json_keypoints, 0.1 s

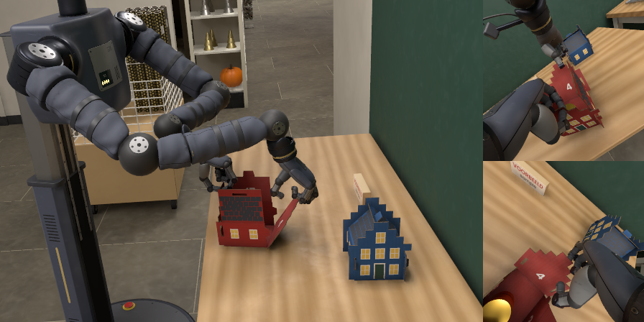R 629 -88 917, -33 -5 -94, 90 27 -33, 24, tips 16 20 107, 16 74 108, 6 43 74, -10 40 66, -22 39 59. L 452 -90 930, 18 -9 -98, -97 -17 -16, 0, tips 17 -40 106, 19 -53 108, 7 -45 63, -10 -43 56, -22 -42 51. Base. Camera 894 -1263 1555, -29 87 -39, 96 28 -7
{"right": {"points": [669.3, -82.2, 1030.3, 609.5, -94.1, 924.7, 649.0, -82.4, 910.0], "thumb": [16.3, 19.9, 106.7], "index": [16.4, 73.8, 107.6], "middle": [6.5, 43.3, 74.0], "ring": [-10.0, 40.4, 65.8], "little": [-21.6, 38.8, 59.4]}, "left": {"points": [430.3, -78.9, 1047.7, 442.4, -91.3, 928.5, 461.9, -87.9, 931.8], "thumb": [16.9, -40.3, 105.8], "index": [19.0, -53.2, 107.9], "middle": [6.6, -45.2, 62.8], "ring": [-10.0, -43.5, 55.8], "little": [-22.0, -42.1, 50.9]}, "base": [0.0, 0.0, 0.000]}

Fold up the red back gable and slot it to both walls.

{"right": {"points": [651.8, -76.4, 1036.7, 593.6, -97.2, 931.6, 631.7, -82.4, 916.6], "thumb": [16.3, 19.8, 106.8], "index": [16.6, 73.0, 108.1], "middle": [6.5, 43.8, 73.5], "ring": [-10.0, 40.4, 65.7], "little": [-20.9, 38.9, 58.5]}, "left": {"points": [438.1, -77.3, 1042.9, 447.1, -89.6, 923.5, 467.0, -86.1, 926.4], "thumb": [21.1, -57.5, 95.7], "index": [23.0, -35.7, 94.4], "middle": [6.6, -45.3, 62.8], "ring": [-10.1, -43.7, 55.6], "little": [-21.6, -42.2, 51.1]}}
